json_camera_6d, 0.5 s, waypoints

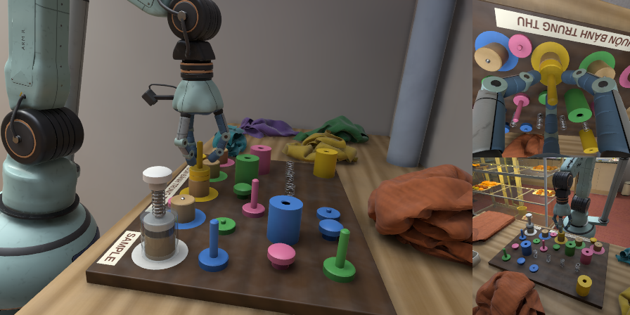R -73 -4 630, -1 94 34, 48 -29 83, 33, tips 0 -25 146, 21 12 146, -21 12 146. Base. Camera 297, 4 -95 -31
{"arm": {"position": [-0.073, -0.004, 0.630], "rotation": [-0.875, -0.172, 0.452, 0.483, -0.292, 0.825], "gripper": 0.033, "thumb": [0.000, -0.025, 0.146], "index": [0.021, 0.012, 0.146], "middle": [-0.021, 0.012, 0.146]}, "base": [0.000, 0.000, 0.000]}

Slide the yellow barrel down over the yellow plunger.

{"arm": {"position": [-0.072, -0.024, 0.624], "rotation": [-0.875, -0.172, 0.452, 0.483, -0.292, 0.825], "gripper": 0.034, "thumb": [0.000, -0.026, 0.146], "index": [0.021, 0.012, 0.146], "middle": [-0.021, 0.012, 0.147]}, "base": [0.000, 0.000, 0.000]}
